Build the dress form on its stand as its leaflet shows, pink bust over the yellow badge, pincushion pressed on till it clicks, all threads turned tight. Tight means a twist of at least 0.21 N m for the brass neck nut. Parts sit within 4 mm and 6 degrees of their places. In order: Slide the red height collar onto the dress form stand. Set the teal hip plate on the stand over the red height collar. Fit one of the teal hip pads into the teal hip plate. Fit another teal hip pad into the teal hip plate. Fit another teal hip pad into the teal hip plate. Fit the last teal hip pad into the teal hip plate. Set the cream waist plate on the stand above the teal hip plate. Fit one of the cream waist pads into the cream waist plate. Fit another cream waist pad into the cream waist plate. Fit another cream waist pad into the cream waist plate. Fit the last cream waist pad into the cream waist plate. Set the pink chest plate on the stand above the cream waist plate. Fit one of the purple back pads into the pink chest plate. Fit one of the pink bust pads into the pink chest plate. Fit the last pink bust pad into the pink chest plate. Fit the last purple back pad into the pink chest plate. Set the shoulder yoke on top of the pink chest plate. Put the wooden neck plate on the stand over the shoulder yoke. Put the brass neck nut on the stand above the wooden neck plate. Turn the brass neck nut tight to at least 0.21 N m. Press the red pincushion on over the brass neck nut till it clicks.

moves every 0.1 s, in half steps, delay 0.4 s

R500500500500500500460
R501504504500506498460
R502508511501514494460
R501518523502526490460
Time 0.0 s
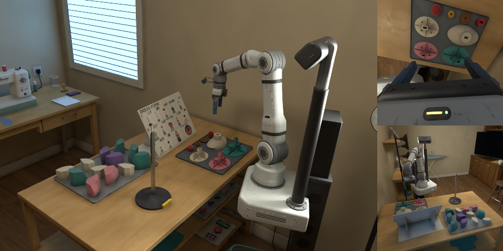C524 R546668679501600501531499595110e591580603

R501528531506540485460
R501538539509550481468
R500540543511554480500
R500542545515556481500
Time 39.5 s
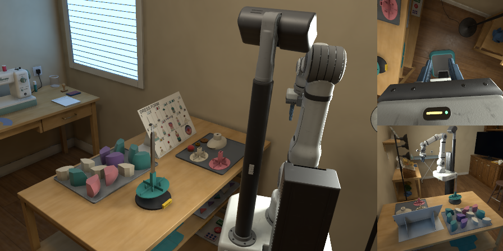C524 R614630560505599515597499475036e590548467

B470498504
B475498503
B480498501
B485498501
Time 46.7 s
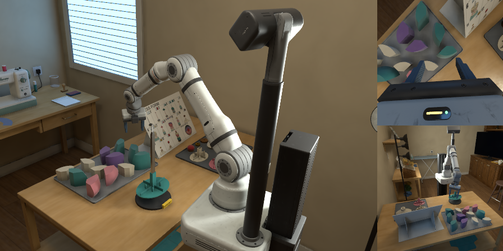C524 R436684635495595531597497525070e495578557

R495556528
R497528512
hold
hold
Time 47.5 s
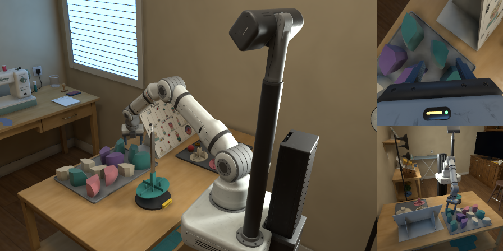C524 R432710652496594535599499513070e485605573

R498546516
R498548518
R500544516
R499536512
R498520508
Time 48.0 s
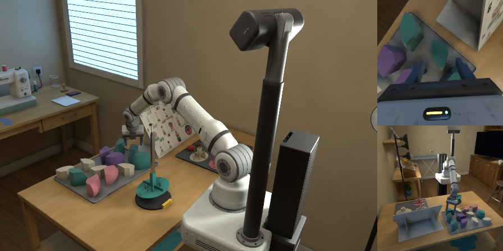C524 R432713653496594535599499513070e485607574

hold
hold
hold
hold
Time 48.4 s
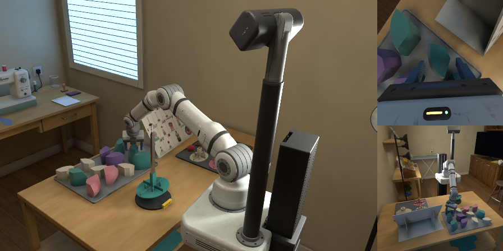C524 R432722657496594535599499513070e483615577

R500500498500500500493
hold
hold
hold
R500500500500500500493
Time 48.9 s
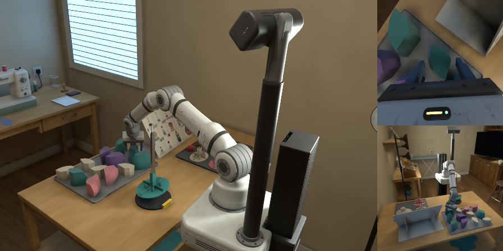C524 R432723657496593535599499513070e483616577

hold
R500500500500500500493
hold
R502500500500500500493
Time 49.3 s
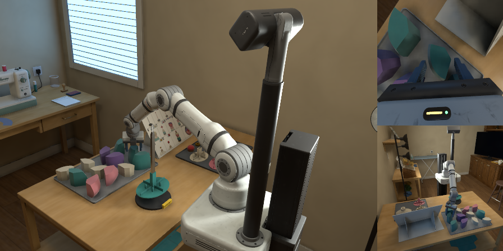C524 R432723657496593535599499513056e483616577

hold
hold
hold
hold
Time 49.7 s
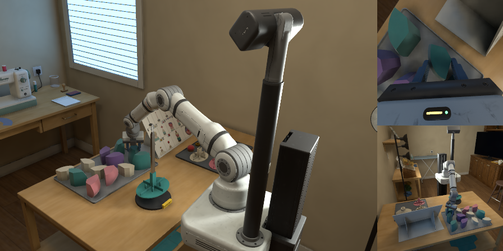C524 R432723657496593535599499513049e483616577

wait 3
R500496500
R500476500
R500452500
R498426500
R497410495500502500500
R494410474500504500500
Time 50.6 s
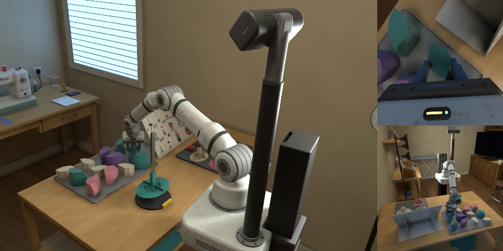C524 R432723657496594535599499513048e483616577

R489420444498508500500
R483444406496514499500
R480466378496518499500
R486480361496520499500
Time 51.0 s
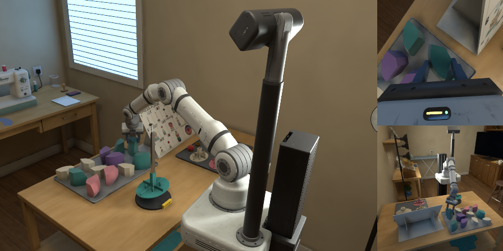C524 R431708656496593535599499513048e485608575

R495480357496520499500
R505478357498520500500
R513480359500520500500
R523482360500522498500
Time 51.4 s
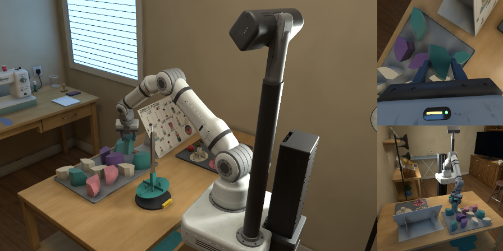C524 R428698637500594534600499503048e485594564

R535482360500522498500
R547484365502520500500
R553488373502516500500
R560504393502512499500
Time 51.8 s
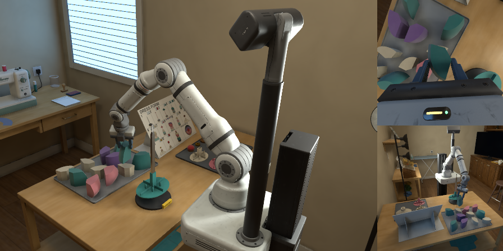C524 R430693604505594534599500487048e485578545

R564520414502508499500
R561532434
R558532446
R550528456498502500500
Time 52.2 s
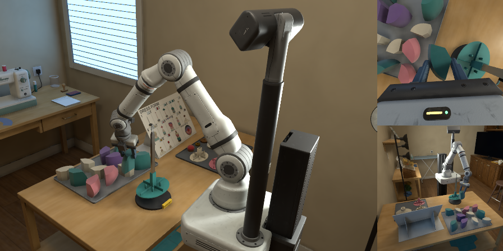C524 R438691582508593535597500477048e489569534

R537520466
R519510482498500500500
R508504494
hold
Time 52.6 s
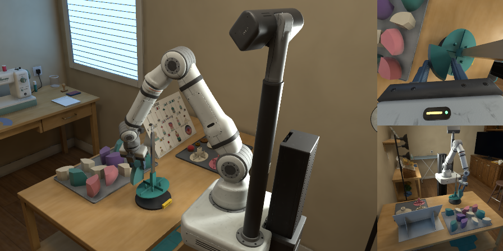C524 R450697568509593535597500474048e492565527

hold
hold
R506508501
R512516503
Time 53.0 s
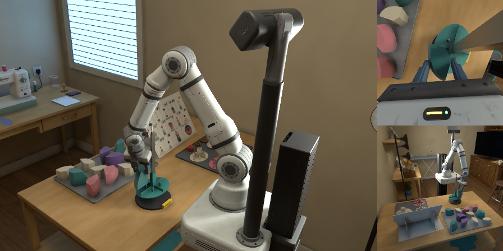C524 R454699565509593534597500474048e493565526

R512524503
R506528501
R500530500
R498526500
R500516500
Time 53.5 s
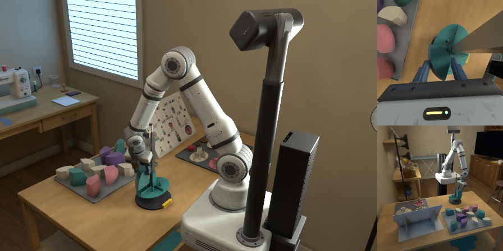C524 R456701566509593534597500474048e492566528

hold
hold
R500498500500500498538
hold
